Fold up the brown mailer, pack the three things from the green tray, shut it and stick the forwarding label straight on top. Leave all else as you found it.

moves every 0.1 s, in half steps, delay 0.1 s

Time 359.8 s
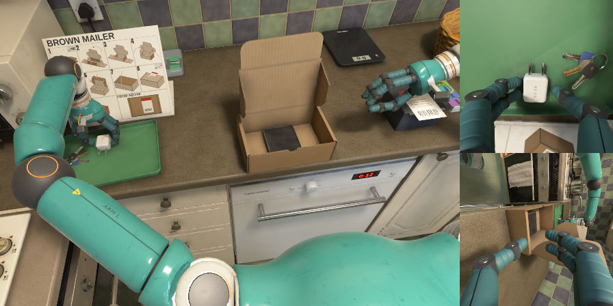C552 R576623384414550486451413491027t500478645i512522647m488522647e665601329 L398657389500600500401500485043t500530646i512471646m488470646e414600317

Lt500494500i500505500m500504500
Lt500494500i500505500m500504500
Lt500494500i500505500m500504500
Lt500498499i500501500m500500501
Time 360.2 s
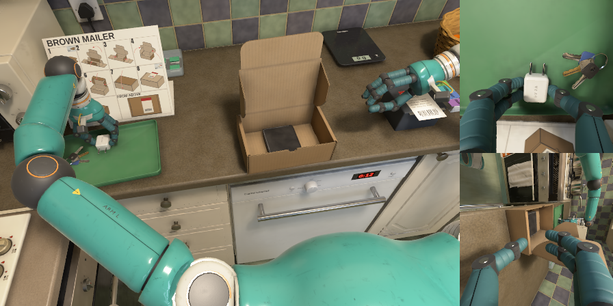C552 R576623384414550486451413491027t500478645i512522647m488522647e665601329 L398657389500600500401500485033t500524646i512475647m488474646e414600317

Lt500488495i500509497m500508498
Lt500477490i500518494m500517495
Lt500470485i500525490m500524491
Lt500471486
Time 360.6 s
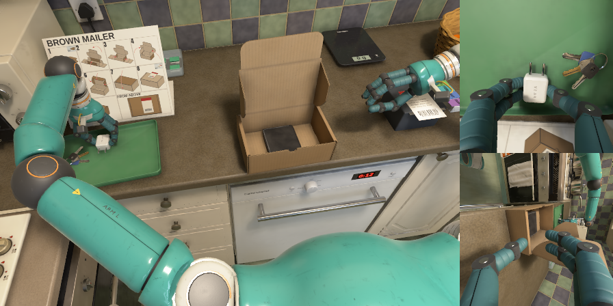C552 R576623384414550486451413491027t500478645i512522647m488522647e665601329 L398657389500600500401500485029t500522645i512475646m488475646e414600317

Li500525491
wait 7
L500490500
L500474500
L502452500
L504428500
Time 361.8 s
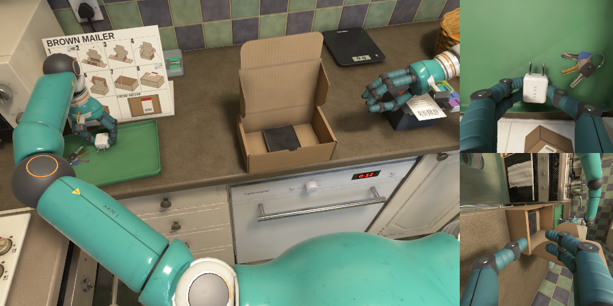C552 R576623384414550486451413491027t500478645i512522647m488522647e665601329 L398653389500600500401500485029t500522645i512475646m488475646e415599317

L520424495
L547442487
L571462478
L591476473
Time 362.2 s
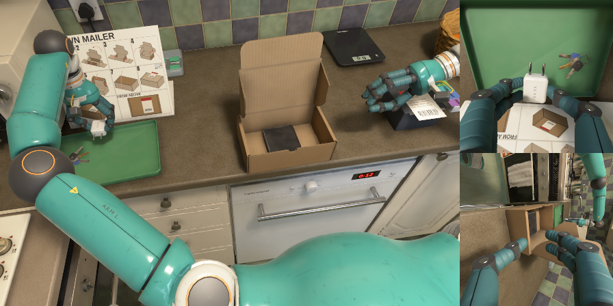C552 R576623384414550486451413491027t500478645i512522647m488522647e665601329 L405639387500600500401500485029t500522645i512475646m488475646e416594313

L599486472e492484470
L600488470e497482478
L602488470e499486484
L604488470e504486492
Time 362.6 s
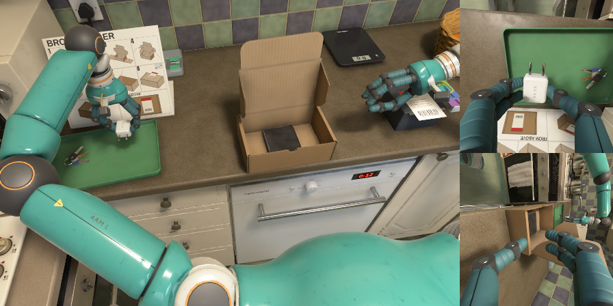C552 R576623384414550486451413491027t500478645i512522647m488522647e665601329 L427635381499600500401499485029t500522645i512475646m488475646e414590308

L603488472498498498500
L603488472
L602488470500500498500
L602486470t500472488m500524491
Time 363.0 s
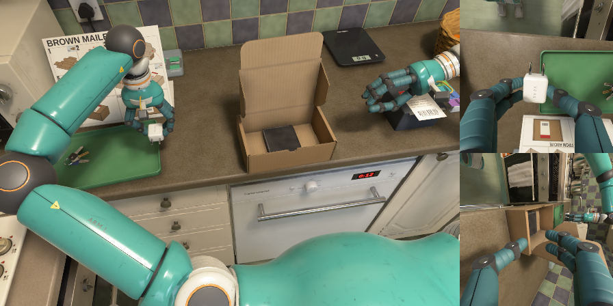C552 R576623384414550486451413491027t500478645i512522647m488522647e665601329 L449633374499600500401499484029t500522645i512475646m488475646e417587309

L603488472e527472516
L603488472
L603488478
L603490486500498498500
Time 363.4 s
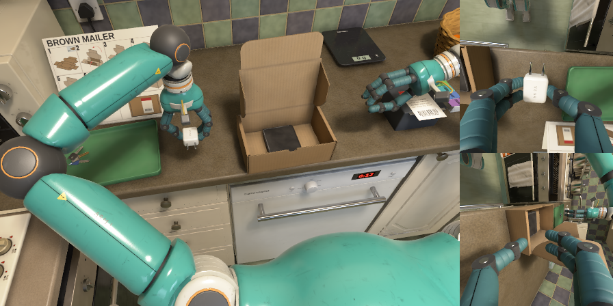C552 R576623384414550486451413491027t500478645i512522647m488522647e665601329 L472630367499600500401499484029t500522645i512476646m488475646e424581314

L602496496
L605498506
L603500516e575472550
L603504522
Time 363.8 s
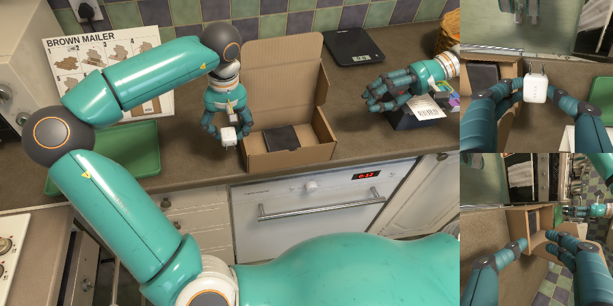C552 R576623384414550486451413491027t500478645i512522647m488522647e665601329 L495629367500600500401499483029t500522645i512476646m488475646e438575324

L600510528
L598518534
L595524540
L591528543
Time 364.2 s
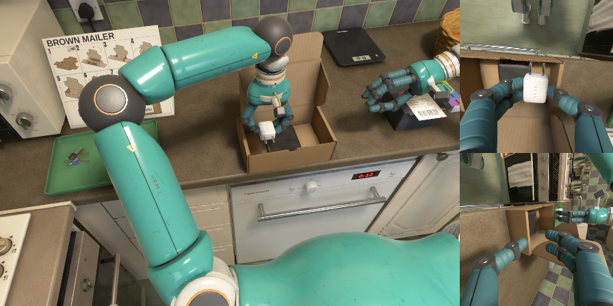C552 R576623384414550486451413491027t500478645i512522647m488522647e665601329 L518632374500600499401500483029t500522645i512476646m488475646e457574336

L573540544
L545562541
L520568535
L503560522
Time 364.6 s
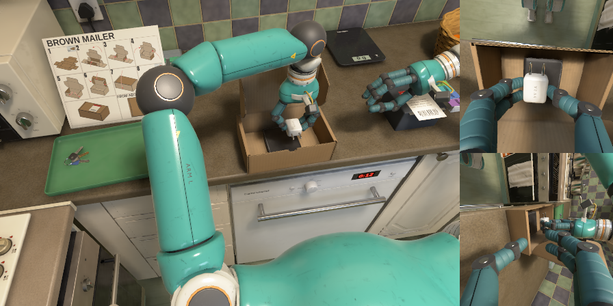C552 R576623384414550486451413491027t500478645i512522647m488522647e665601329 L531643383500600499401499483029t500522645i512476646m488475646e469581344

L499546510502500500500
L498534504
L500520500
L500508500
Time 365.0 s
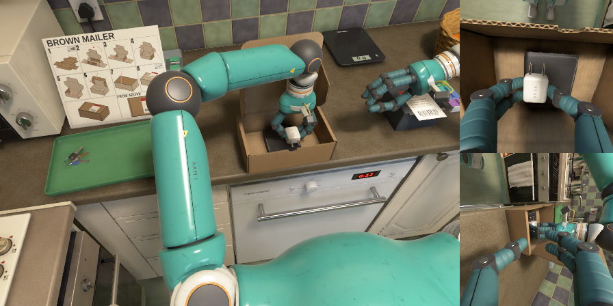C552 R576623384414550486451413491027t500478645i512522647m488522647e666601329 L531652385500600500401500483029t500522645i512476646m488475646e469584346

hold
hold
Lt500479492i500519494m500519494
Lt500493498i500507499m500507499
Lt500501500i500499500m500499500
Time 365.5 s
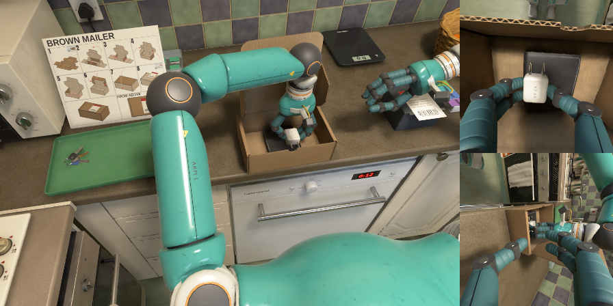C552 R576623384414550486451413491027t500478645i512522647m488522647e666601329 L532653385500600500401500483030t500522645i512476646m488475646e469584346

Lt500502500i500498500m500498500
Lt500502500i500497500m500497500
Lt500503500i500496500m500496500
Lt500513500i500490500m500489500
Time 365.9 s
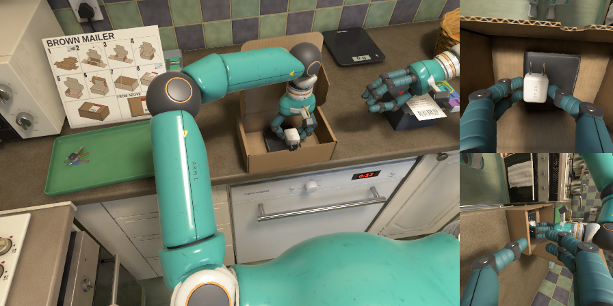C552 R576623384414550486451413491027t500478645i512522647m488522647e666601329 L531653385500600500401500483036t500525645i512473647m488472646e469584346

Lt500512500m500492500
Lt500508500i500494500
Lt500503500
hold
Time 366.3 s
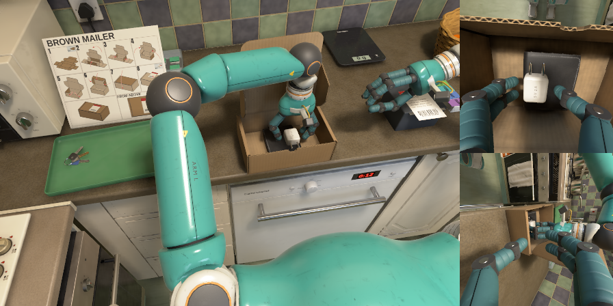C552 R576623384414550486451413491027t500478645i512522647m488522647e666601329 L531653385500600500401500483056t500537645i512464647m488464646e469584346

hold
L500496500
L500474498
L500446494
L499430480
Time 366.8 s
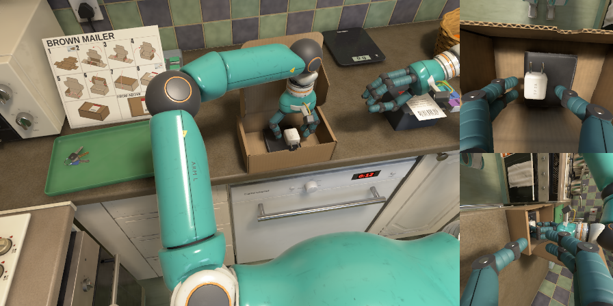C552 R576623384414550486451413491027t500478645i512522647m488522647e665601329 L531647385500600500401500483056t500537645i512464647m488464646e469581345

L494426462e488458469
L479434451e472458462
L461448448
L435468454
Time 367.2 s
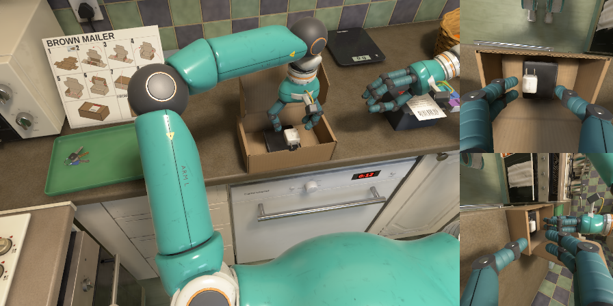C552 R576623384414550486451413491027t500478645i512522647m488522647e666601329 L527633375500600500401500483056t500537645i512464647m488464646e462573337

L413482459
L404492462
L404494466498502500500
L402494472498506500500
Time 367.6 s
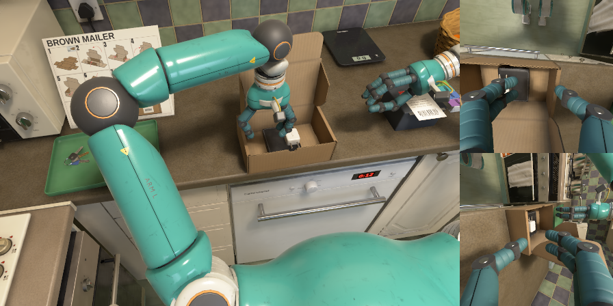C552 R576623384414550486451413491027t500478645i512522647m488522647e665601329 L507630366500600501401500484056t500537645i512464647m488464646e443573327

L401496480498510500500
L399500490498516502500e431522452
L398502500500520502500e441524455
L398502508500524500500e445530459
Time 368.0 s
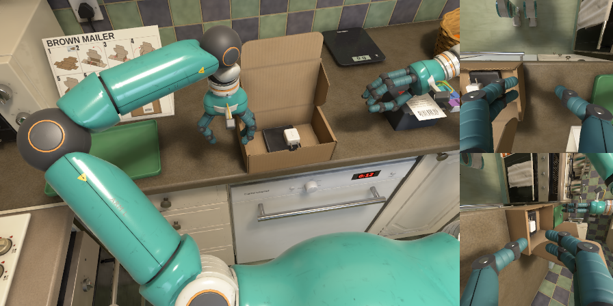C552 R576623384414550486451413491027t500478645i512522647m488522647e666601329 L484629364500600501400500495056t500537645i512464647m488464646e427579316

L398502510498526500500e454532465
L399502512498528502500e460530466
L397504514500530502500e464530468
L399504514500528502500e468526468
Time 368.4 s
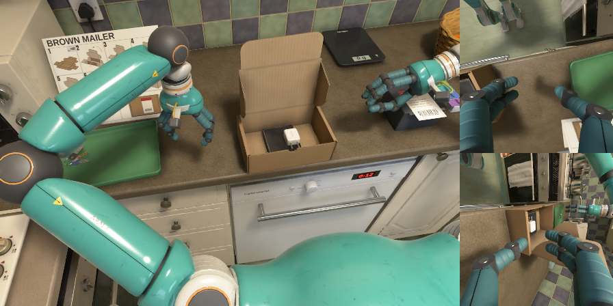C552 R576623384414550486451413491027t500478645i512522647m488522647e666601329 L461630367500600500401501517056t500537645i512464647m488464646e417586308

L399504512500528502500
L397504512500530500500
L397504514500528500500
L397502514500528502500
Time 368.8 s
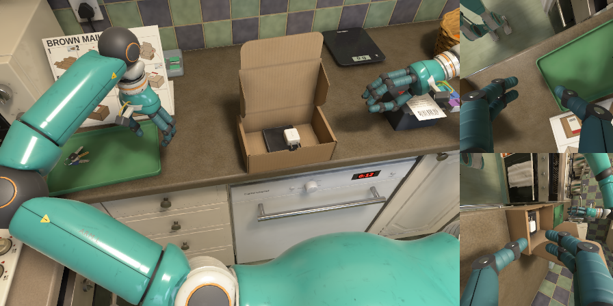C552 R576623384414550486451413491027t500478645i512522647m488522647e666601329 L438631370501600500407501537056t500537645i512464647m488464646e412591303

L399502512500528502500
L399504512500530502500
L397504512500530502500e498504498
L397504512502528502500
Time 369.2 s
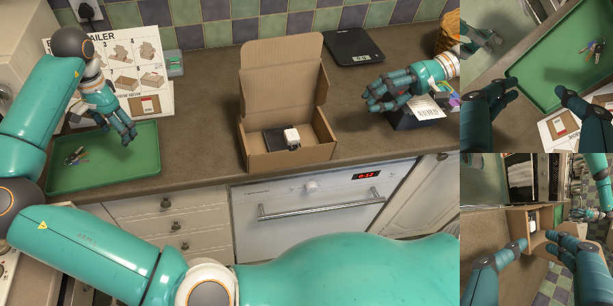C552 R576623384414550486451413491027t500478645i512522647m488522647e666601329 L415632372500600499418501557056t500537645i512464647m488464646e410594301

L399502514502528500500
L399504514500530500500
L401504514500528502500
L409502513500526504500
